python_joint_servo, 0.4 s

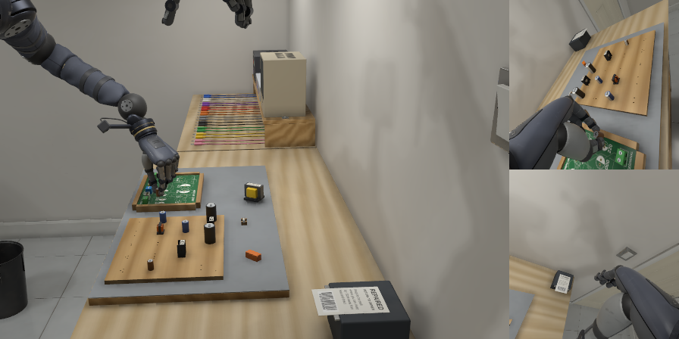R joints 104 12 -74 82 -114 96 -115, 592 13 528, 0 0 -100, 100 0 0, 96, tips 15 -12 123, 21 106 124, 4 106 125, -13 107 122, -28 104 102. L joints -56 56 21 112 78 -30 -36, 291 419 75, 0 -1 -100, -89 45 0, 2, tips 15 -33 124, 16 -57 126, 7 -44 66, -10 -41 60, -21 -41 54. Torso joints 832. Camera 878 -752 585, -26 91 -34, 96 27 -2
right.servo_j([1.808, 0.214, -1.298, 1.432, -1.993, 1.682, -2.002])
right.gripper.move(0.096)
right.move_thumb(0.015, -0.012, 0.123)
right.move_index(0.021, 0.106, 0.124)
right.move_middle(0.004, 0.106, 0.125)
right.move_ring(-0.013, 0.107, 0.122)
right.move_little(-0.028, 0.104, 0.102)
left.servo_j([-0.974, 0.971, 0.371, 1.957, 1.365, -0.531, -0.628])
left.gripper.move(0.002)
left.move_thumb(0.015, -0.033, 0.124)
left.move_index(0.016, -0.057, 0.126)
left.move_middle(0.007, -0.044, 0.066)
left.move_ring(-0.010, -0.041, 0.060)
left.move_little(-0.021, -0.041, 0.054)
torso.move(0.832)

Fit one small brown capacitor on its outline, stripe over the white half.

right.servo_j([1.809, 0.213, -1.298, 1.432, -1.992, 1.683, -2.002])
left.servo_j([-0.909, 0.908, 0.361, 1.882, 1.419, -0.586, -0.760])
left.gripper.move(0.000)
left.move_thumb(0.016, -0.039, 0.123)
left.move_index(0.017, -0.051, 0.124)
left.move_little(-0.021, -0.041, 0.053)
